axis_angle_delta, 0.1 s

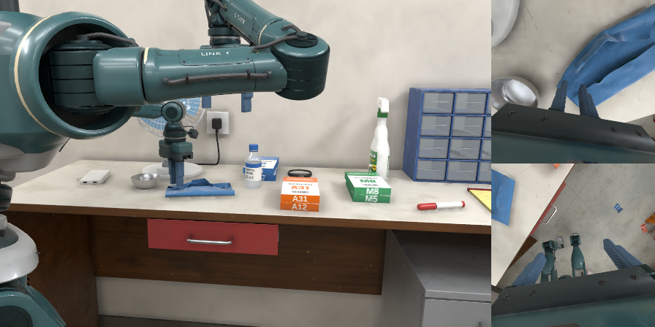R 380 -172 395, 0 0 -100, 0 -100 0, 110. L 511 179 138, 0 -1 -100, -4 -100 1, 22. Base. Camera -247 -827 469, 71 67 -22, 69 -72 1

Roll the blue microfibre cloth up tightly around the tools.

right position: 0.0 0.0 0.0
left position: 0.0 0.0 -1.0
base: 0.0 0.0 0.0
